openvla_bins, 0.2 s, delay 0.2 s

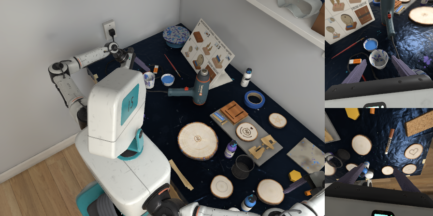R 498 369 987, -33 62 71, 27 78 -56, 112. L -93 -182 1516, 66 49 57, -10 81 -58, 96. Base. Camera 1197, 0 -59 -81

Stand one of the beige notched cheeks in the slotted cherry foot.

128 128 128 128 128 128 223 121 111 105 128 128 128 190 128 128 128
